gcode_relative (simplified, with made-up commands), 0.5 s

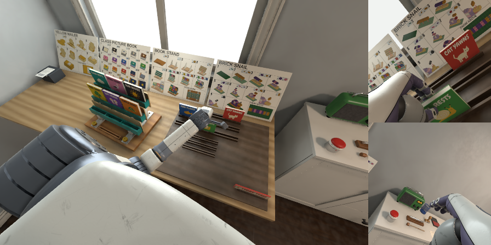R 501 -405 379, 53 0 -85, 85 0 53, 96, tips 15 -12 123, 21 106 124, 4 106 125, -13 107 122, -28 104 102. L 591 246 106, 18 6 -98, -94 -28 -19, 7, tips 15 -36 124, 23 -58 125, 7 -58 125, -10 -40 60, -21 -39 54. Base. Head 37 52. Camera 110 44 753, 49 36 -79, 60 -80 0

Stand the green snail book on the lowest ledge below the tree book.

T2 G91 G1 X0.5 Y0.7 Z51.1 A0.0 B0.0 C0.0 S0.0
T2 M100 (ring) 0.1 -0.1 -1.6
T2 M100 (little) 0.0 -1.1 -1.2
